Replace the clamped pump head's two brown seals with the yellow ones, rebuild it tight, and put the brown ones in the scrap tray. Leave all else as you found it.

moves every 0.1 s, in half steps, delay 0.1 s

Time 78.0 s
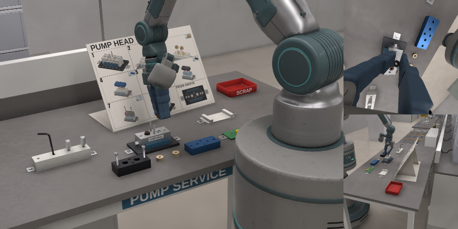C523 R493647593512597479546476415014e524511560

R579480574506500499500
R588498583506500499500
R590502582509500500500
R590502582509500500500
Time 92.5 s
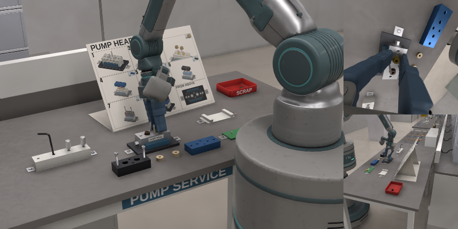C523 R489658589513596475545471416020e518518563

R504478495500500500516
R504464495
R504458498
R504462498
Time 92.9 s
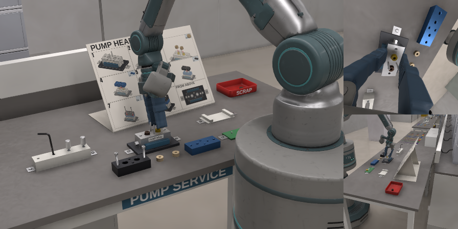C523 R490654588513596475545472416036e519516562

R502474499
hold
hold
hold
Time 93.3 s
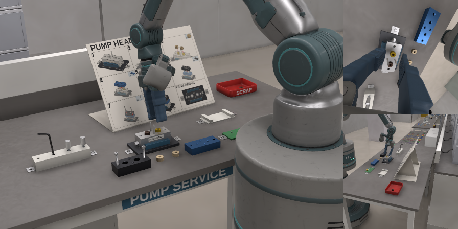C523 R490650588514596475545471416037e521513560

R495484496
R486472491503500501495
R466474482
R450490472
R453508475
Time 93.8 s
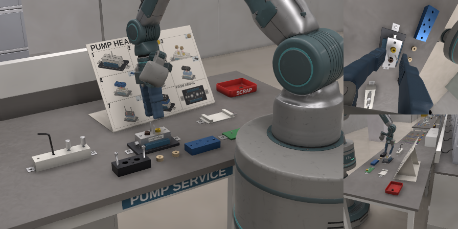C523 R486646587513596476546473415032e521511557

R469518484501498502500
R490514494
R500504496501500502500
R504498498
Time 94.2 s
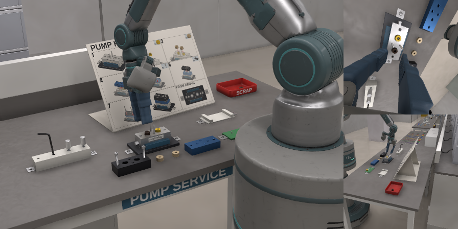C523 R479649583513596477546473416032e516514556

hold
hold
R502522499500500500489
R502546499
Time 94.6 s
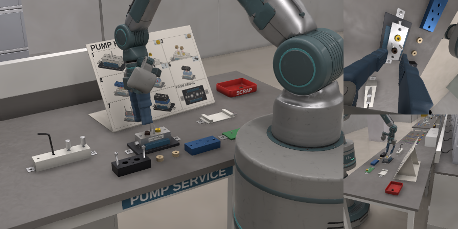C523 R479649583513596477546473415032e516514556

R502546499
R503528501
R501518502
R503518501
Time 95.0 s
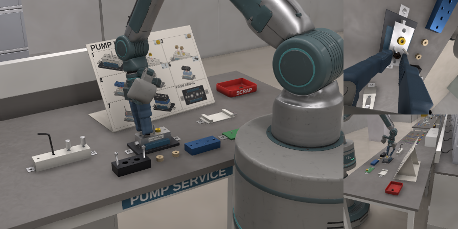C523 R479658583513596476546473415021e513519559

R501512502
R502510499500500500492
hold
hold
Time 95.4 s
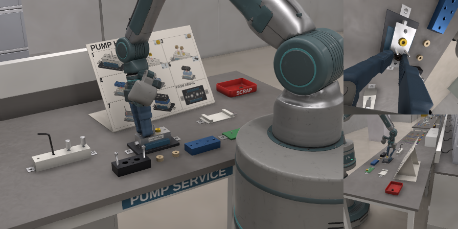C523 R479659584513597477546474415019e513520559

hold
hold
R502508499501500502497
hold
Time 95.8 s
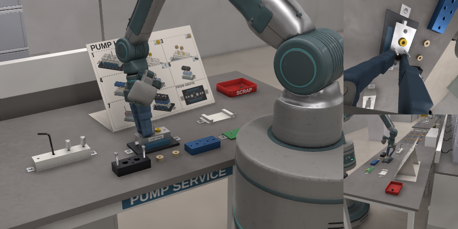C523 R479659584513596476546473415013e512520560

hold
R495506496
R489506492
R485506488
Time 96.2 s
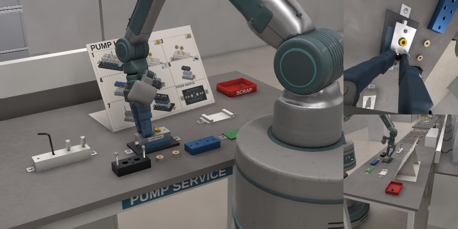C523 R479659584513596476546473415013e512520560

R483506489500500500492
R489500492
R498496496
R504490500499500503500
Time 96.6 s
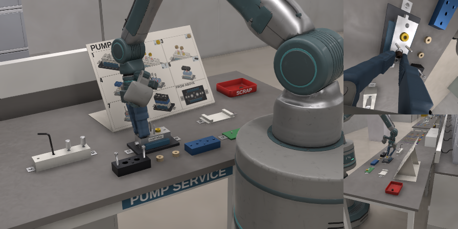C523 R477659583514596477546473415014e511521558

R506482499
R506464499501502502500
R508444503503504501500
R520430517503508501500
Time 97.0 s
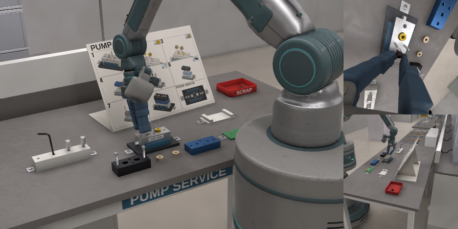C523 R477654583512597477545474415014e513518558

R538430534503510501500
R562452556504510500500
R577478571505510502500
R583496579505512502500
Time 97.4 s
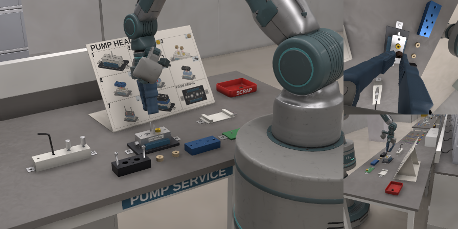C523 R486643591510597479540477411014e522510557

R584500580507512501500
R586500579507512501500
R586500579507510501500
R587502581507510501500
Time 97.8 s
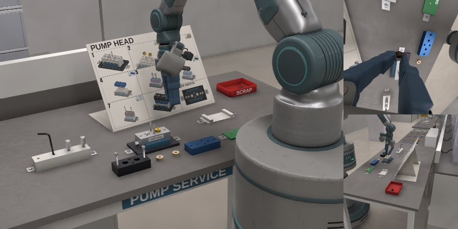C523 R502643607506598481532480407014e532509564

R584502580507512501500
R584502580507512501500
R582500581507512501500
R580502585507510501500
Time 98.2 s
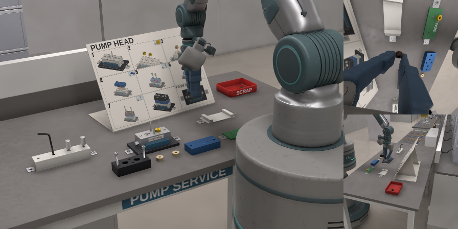C523 R519644624504599485525484404014e542510572

R576502587507512501500
R574502590507512501500
R570502592507512501500
R565502595507512501500
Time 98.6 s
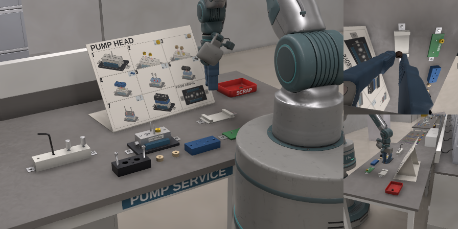C523 R534645642501599488517488402014e551515580

R559504598507512501500
R552504601507510501500
R548506606507510501500
R542506607509512500500
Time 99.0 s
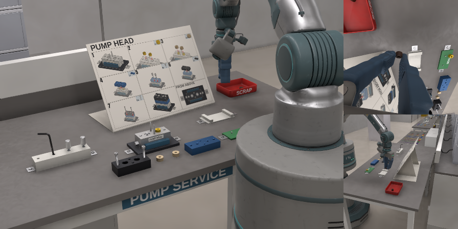C523 R546646662499600492510492401014e558525589

R537508607510512502500
R534514604508512503500
R531526594508510503500
R520540564507508501500
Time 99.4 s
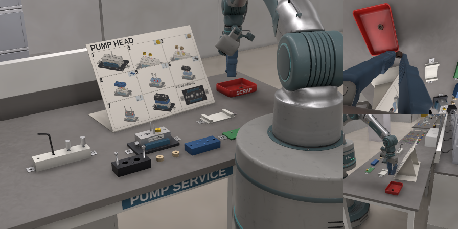C523 R554649684498600496501496400014e563542598

R509544534507506501500
R500528509504504500500
hold
hold
